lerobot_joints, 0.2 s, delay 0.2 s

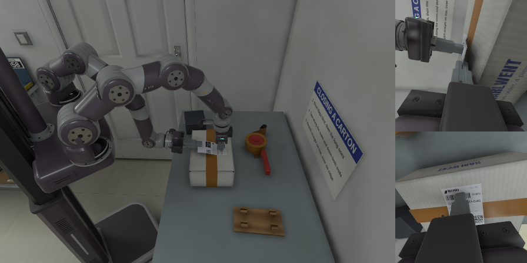R joints 9 55 22 67 8 34 21, 546 -245 118, 4 7 -100, -58 -81 -8, 0. L joints -46 62 54 57 11 -74 -91, 474 -184 123, 80 -58 -15, -12 9 -99, 0. Torso joints 804. Base. Camera 69 -824 868, 40 64 -66, 83 -55 -4
{"right_j1.pos": 8.5, "right_j2.pos": 55.2, "right_j3.pos": 21.9, "right_j4.pos": 66.9, "right_j5.pos": 7.9, "right_j6.pos": 34.4, "right_j7.pos": 20.7, "right_grip.pos": 0, "left_j1.pos": -46.1, "left_j2.pos": 61.9, "left_j3.pos": 53.5, "left_j4.pos": 57.3, "left_j5.pos": 10.6, "left_j6.pos": -74.1, "left_j7.pos": -91.4, "left_grip.pos": 0, "t1.pos": 803.8, "forward.pos": 0.0, "left.pos": 0.0, "turn_left.pos": 0.0}

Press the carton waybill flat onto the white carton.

{"right_j1.pos": 8.6, "right_j2.pos": 56.5, "right_j3.pos": 21.8, "right_j4.pos": 66.0, "right_j5.pos": 8.1, "right_j6.pos": 34.3, "right_j7.pos": 20.6, "right_grip.pos": 0, "left_j1.pos": -46.0, "left_j2.pos": 61.9, "left_j3.pos": 53.5, "left_j4.pos": 57.3, "left_j5.pos": 10.5, "left_j6.pos": -74.0, "left_j7.pos": -91.4, "left_grip.pos": 0, "t1.pos": 803.3, "forward.pos": 0.3, "left.pos": 0.0, "turn_left.pos": 0.0}
